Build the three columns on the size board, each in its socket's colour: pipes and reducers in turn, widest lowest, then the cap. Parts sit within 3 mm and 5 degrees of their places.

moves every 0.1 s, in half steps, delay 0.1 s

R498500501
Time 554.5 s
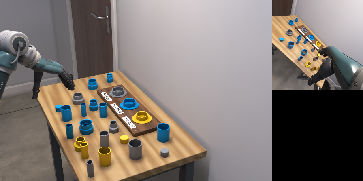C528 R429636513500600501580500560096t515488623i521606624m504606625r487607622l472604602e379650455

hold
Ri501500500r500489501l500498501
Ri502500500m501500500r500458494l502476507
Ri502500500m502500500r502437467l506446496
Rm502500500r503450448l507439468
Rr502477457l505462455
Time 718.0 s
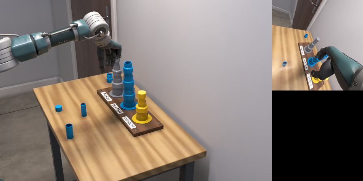C528 R469639563500600500536500593048t515515624i524578625m506578625r490540566l478539560e390600504

R419546428
R424554432
R430562436
R436572442
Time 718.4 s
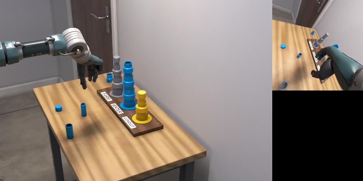C528 R452648548501600500536500593048t515515624i524578625m506578625r490540566l478539560e372599493

R441580448e444516478
R447584454
R454580462
R464566472
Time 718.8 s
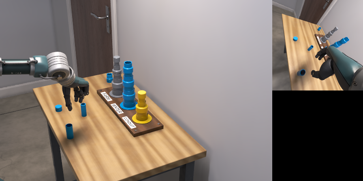C528 R440665536500600500536500593048t515515624i524578625m506578625r490540566l478539560e358602488

R479544482500500500500
R490520494
hold
hold
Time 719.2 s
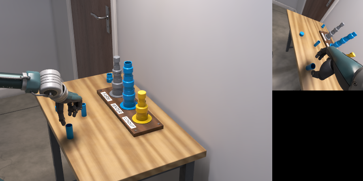C528 R435675532500600500536500593048t515515624i524578625m506578625r490540566l478539560e354606486

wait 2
R501500502
R504500503
R505500504
hold
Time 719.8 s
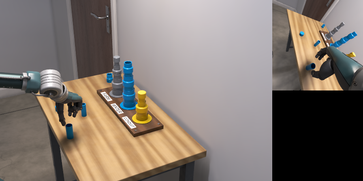C528 R435675532500600500536500593048t515515624i524578625m506578625r490540566l478539560e354606486

hold
hold
R498520501t500506500i500495500m500494500
R497542499t500512500i500489500m500489500
